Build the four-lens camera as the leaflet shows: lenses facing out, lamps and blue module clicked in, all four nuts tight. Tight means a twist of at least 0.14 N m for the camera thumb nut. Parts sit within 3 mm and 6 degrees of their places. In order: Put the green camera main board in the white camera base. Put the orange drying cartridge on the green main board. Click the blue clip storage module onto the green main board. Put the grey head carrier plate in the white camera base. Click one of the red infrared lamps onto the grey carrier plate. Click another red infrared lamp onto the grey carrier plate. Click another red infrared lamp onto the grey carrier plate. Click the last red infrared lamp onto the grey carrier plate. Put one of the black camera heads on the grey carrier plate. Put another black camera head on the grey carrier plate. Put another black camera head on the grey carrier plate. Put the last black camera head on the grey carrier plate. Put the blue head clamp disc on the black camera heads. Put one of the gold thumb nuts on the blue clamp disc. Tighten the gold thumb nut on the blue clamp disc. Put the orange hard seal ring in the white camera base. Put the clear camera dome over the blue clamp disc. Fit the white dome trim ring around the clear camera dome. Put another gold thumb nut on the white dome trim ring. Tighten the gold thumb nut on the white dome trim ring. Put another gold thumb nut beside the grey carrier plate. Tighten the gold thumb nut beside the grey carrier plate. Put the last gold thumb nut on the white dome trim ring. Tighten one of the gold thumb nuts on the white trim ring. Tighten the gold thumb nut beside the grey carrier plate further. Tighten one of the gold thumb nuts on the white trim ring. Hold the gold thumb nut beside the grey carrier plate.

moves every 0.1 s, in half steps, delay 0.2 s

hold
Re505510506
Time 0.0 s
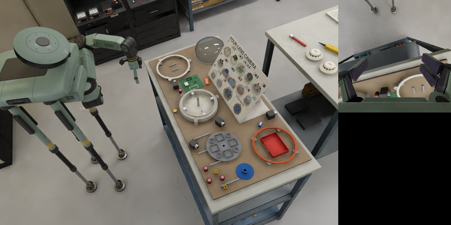C552 R410798553500600500497500600120e331756592

Re513526512
hold
Re508514507
hold
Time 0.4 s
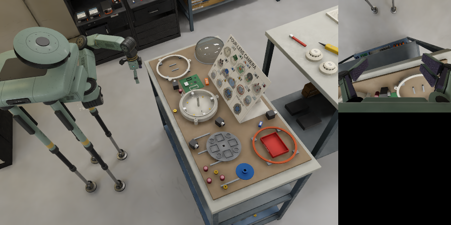C552 R410798553500600500497500600120e332758593

hold
hold
hold
B502497501
B506493503
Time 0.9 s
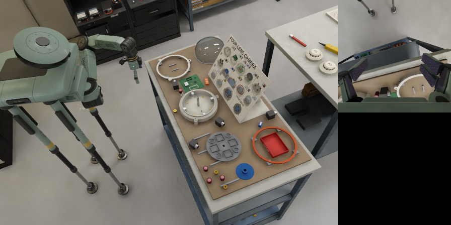C552 R410798553500600500497500600120e333760594

B509488505
B512484507
B515480509
B519476511
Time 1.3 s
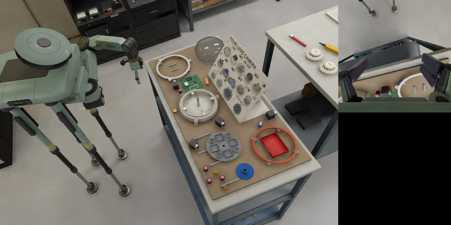C552 R413798551500600500496500600120e335760591

B522472513
B524469514
B526466515
B528464516
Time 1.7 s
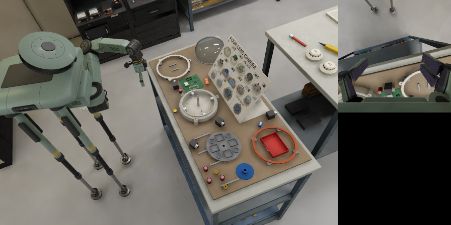C552 R421798544500600500492500600120e342760581

B530462517
B532459518
B534457519
B535456520
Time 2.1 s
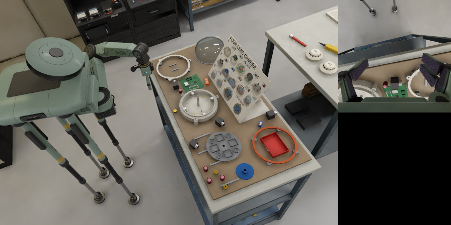C552 R430798536500600500488500599120e349760571

B535456520
B535456520
B535455520
B535456520
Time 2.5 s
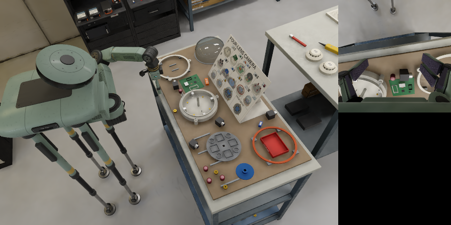C552 R444798526500600500482500598120e360760557

B534457519
B533458519
B531460518
B530462517
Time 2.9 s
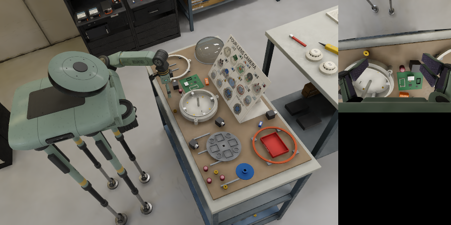C552 R458798518500600500476500597120e373760543

B528465516
B525468515
B523470514
B520474511
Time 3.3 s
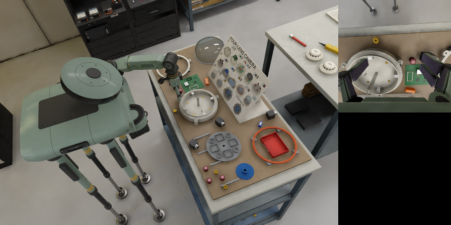C552 R472798510500600500471500596120e387760529

B518477510
B514481508
B511485507
B508490504
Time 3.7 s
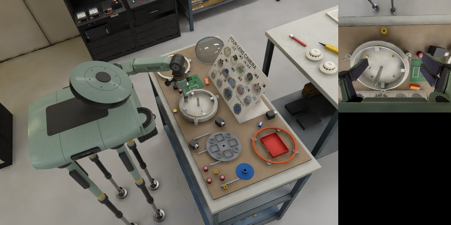C552 R479798506500600500468500595120e393760524

B505495503
hold
hold
hold
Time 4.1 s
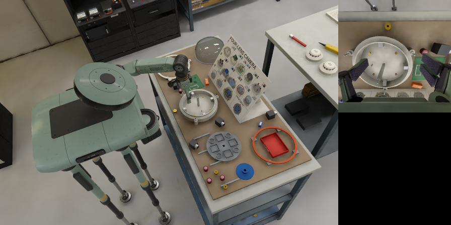C552 R482798505500600500467500594120e396760521

hold
R500496506500488500496
R500490513500472500489
R501488519500454500500
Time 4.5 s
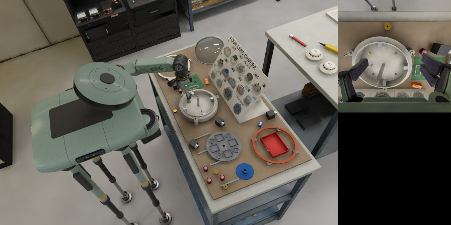C552 R482798505500600500467500594120e396760521

R501488525500440500486
R501492530500434500500e495484490
R501498530500432500488e500500500
R503502530500432500500e503508505
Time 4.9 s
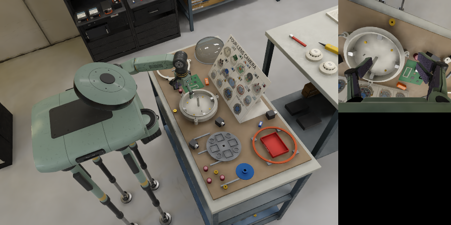C552 R482795510500600500434500576103e395755518

R501506530502432501488e501504502
R501508530502432501500e499496498
R501508530500432500487e497496497
R501508530500430500500e501508504
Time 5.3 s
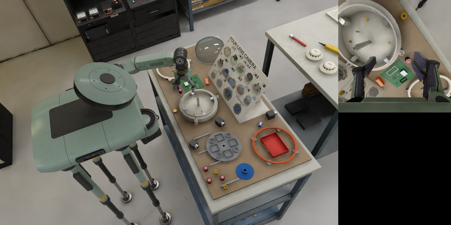C552 R483796517500600500404500529086e395755518

R501510530500432500488e502514507
R501512530502432501500
R501510530502432501488e498486493
R501508530502432501500e501506504
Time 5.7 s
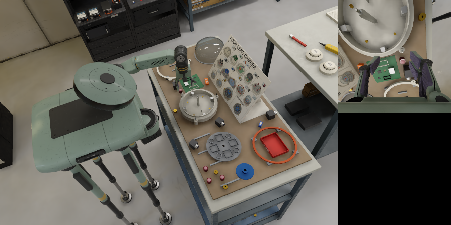C552 R483798523500600499401499485071e395757519

R501510530500432500489e502512507
R501512530500432500500
R501510530500430500493e501492498
R502510528502432501500e500496500
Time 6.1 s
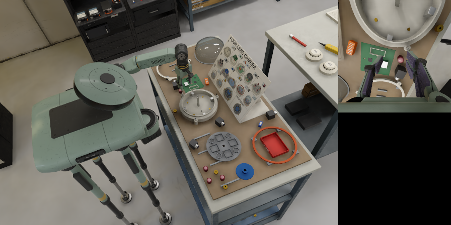C552 R483800530499600499425499434056e396756519

R501512530502432501496e501504502
R501512530501432498500e502500501
R501514530501430498500e503504503
R501514530500432500500e506498502
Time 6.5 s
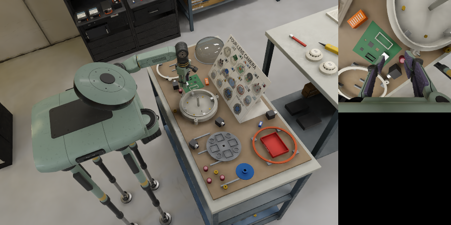C552 R484803536500600499466499406049e396756519

R501516530500432500497e506500502
R502514528502436501500e505516510
R501516523502444501500e505522512
R501520517500462500500
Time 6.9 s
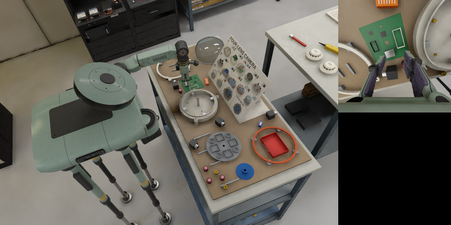C552 R484805542500600499510499400046e397756519

R500522508500480500500
R499514502
hold
R500500500500500500500
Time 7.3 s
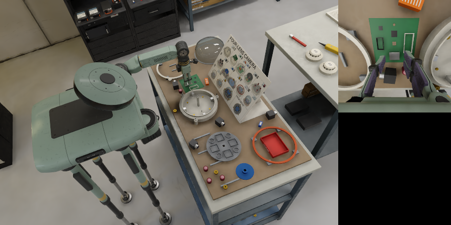C552 R484810544500600499533499406046e398759521

hold
R500502500
R500514500
R498524499
R498528499
R498524499
